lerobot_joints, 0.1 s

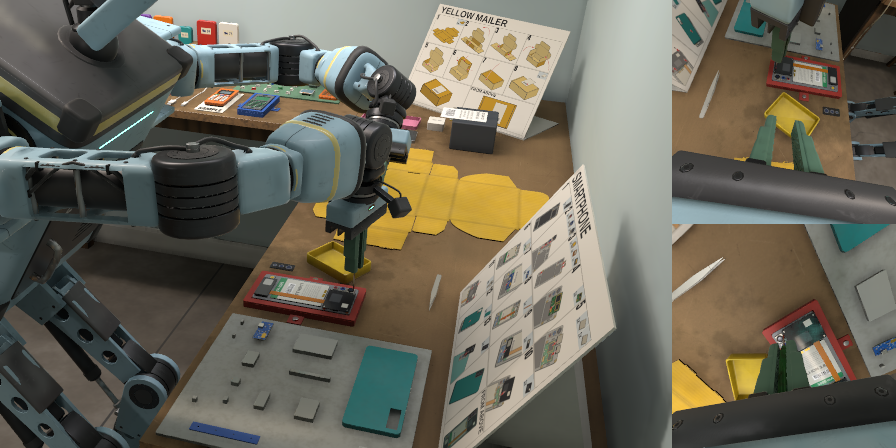R joints 128 6 -98 75 -82 85 -93, 547 18 79, 0 0 -100, -32 -95 0, 8. L joints 113 55 -79 97 -57 67 -59, 529 180 127, -4 -72 -70, -100 6 0, 20. Torso joints 346. Base. Camera 728 -940 676, -19 86 -48, 97 24 4
{"right_j1.pos": 127.8, "right_j2.pos": 5.9, "right_j3.pos": -97.8, "right_j4.pos": 75.3, "right_j5.pos": -82.1, "right_j6.pos": 84.8, "right_j7.pos": -92.9, "right_grip.pos": 7, "left_j1.pos": 112.5, "left_j2.pos": 55.2, "left_j3.pos": -78.8, "left_j4.pos": 97.0, "left_j5.pos": -56.7, "left_j6.pos": 67.4, "left_j7.pos": -58.7, "left_grip.pos": 18, "t1.pos": 345.6, "forward.pos": 0.0, "left.pos": 0.0, "turn_left.pos": 0.0}

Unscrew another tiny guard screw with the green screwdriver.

{"right_j1.pos": 128.2, "right_j2.pos": 5.6, "right_j3.pos": -98.9, "right_j4.pos": 74.9, "right_j5.pos": -81.2, "right_j6.pos": 83.8, "right_j7.pos": -64.5, "right_grip.pos": 0, "left_j1.pos": 112.3, "left_j2.pos": 55.2, "left_j3.pos": -78.9, "left_j4.pos": 96.9, "left_j5.pos": -56.7, "left_j6.pos": 67.3, "left_j7.pos": -58.9, "left_grip.pos": 18, "t1.pos": 347.2, "forward.pos": 0.0, "left.pos": 0.1, "turn_left.pos": 0.0}
